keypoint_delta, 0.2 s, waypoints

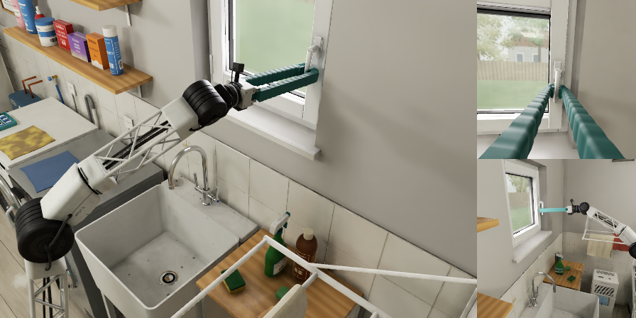R 215 539 1212, 74 9 67, 66 8 -75, 14. Camera 1300, 0 59 81, 100 0 0

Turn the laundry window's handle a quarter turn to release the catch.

R493496508505502492486506515
